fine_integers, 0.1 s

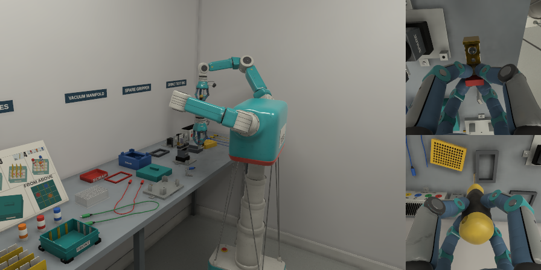R 470 -257 1212, 1 -1 -100, 75 66 0, 23, tips 0 -15 123, 20 0 122, 0 21 122, -18 0 122. L 348 44 1002, -1 -1 -100, -81 -59 2, 12, tips 0 12 123, 11 0 122, 0 -13 123, -13 0 123. Base. Camera -329 1670 1549, 36 -89 -27, -92 -39 4
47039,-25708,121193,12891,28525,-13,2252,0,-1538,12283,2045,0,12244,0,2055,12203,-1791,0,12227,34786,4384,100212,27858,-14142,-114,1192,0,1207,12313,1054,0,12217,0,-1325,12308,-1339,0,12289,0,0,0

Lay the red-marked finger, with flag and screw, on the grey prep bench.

47046,-25702,121227,12890,28520,-12,745,200,1466,10177,-2245,0,8250,600,-2045,8803,1812,0,9424,33291,4723,96381,27568,-14451,-206,3,0,28,11698,-46,0,11617,-300,374,11407,352,0,11303,-2,0,2
